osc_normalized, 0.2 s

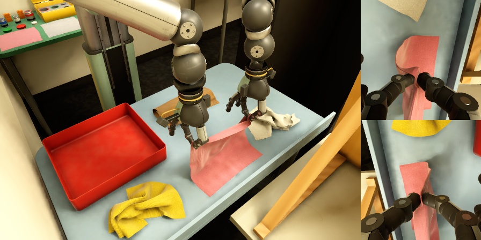R 644 -85 183, 12 0 -99, -99 0 -12, 0, tips 0 -9 144, 23 77 145, 0 8 146, -23 78 145. L 655 141 160, 12 0 -99, 99 1 12, 0, tips 0 4 145, 23 -77 145, 0 -11 149, -23 -78 145. Base. Camera 984 -375 714, -58 41 -70, 60 80 -2

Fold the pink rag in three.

[0.019, -0.001, -0.050, 0.000, 0.000, 0.000, 0.99, 0.000, 0.000, 0.000, 0.000, 0.000, 0.000, 0.000, 0.000, 0.000, 0.000, 0.000, 0.000, 0.014, -0.002, -0.050, 0.000, 0.000, 0.000, 1.00, 0.000, 0.000, 0.000, 0.000, 0.000, 0.000, 0.000, 0.000, 0.000, 0.000, 0.000, 0.000, 0.000, 0.000, 0.000]
